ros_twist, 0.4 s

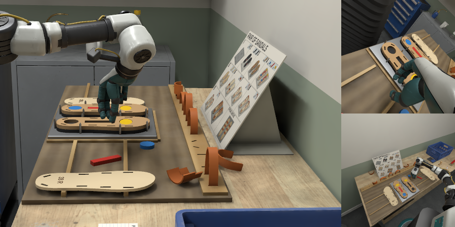R 329 -503 100, -8 -1 -100, 6 100 -2, 24, tips 15 27 125, 24 67 126, 6 67 126, -10 40 66, -21 39 59. Base. Camera -284 -1760 525, 51 81 -29, 85 -53 3

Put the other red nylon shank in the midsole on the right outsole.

twist: {linear: {x: -0.001, y: 0.000, z: 0.000}, angular: {x: 0.00, y: 0.00, z: 0.00}}
gripper: {position: 0.024}
thumb: {thumb_x: 0.000, thumb_y: 0.000, thumb_z: 0.000}
index: {index_x: 0.000, index_y: 0.000, index_z: 0.000}
middle: {middle_x: 0.000, middle_y: 0.000, middle_z: 0.000}
ring: {ring_x: 0.000, ring_y: 0.000, ring_z: 0.000}
little: {little_x: 0.000, little_y: 0.000, little_z: 0.000}
cmd_vel: {linear: {x: -0.188, y: -0.097}, angular: {z: 0.241}}
